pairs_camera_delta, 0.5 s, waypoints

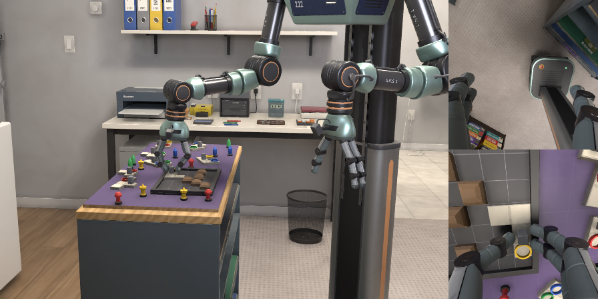R -163 53 1722, -10 97 20, -99 -11 7, 20, tips 0 -20 146, 12 17 147, -12 17 147. L 267 59 1327, -1 98 21, -53 -18 83, 126, tips 0 75 145, 12 -74 147, -12 -74 147. Base. Camera 464, 1 -98 -21

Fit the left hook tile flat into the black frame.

R: position x=+0 y=-5 z=-1 grip=+6 thumb thumb_x=+0 thumb_y=-2 thumb_z=+0 index index_x=+0 index_y=+5 index_z=+0 middle middle_x=+0 middle_y=+4 middle_z=+0 | L: position x=+0 y=+0 z=+0 rotation rx=+0.0 ry=+0.0 rz=+0.0 | base forward=+0 left=+0 turn_left=+0.0
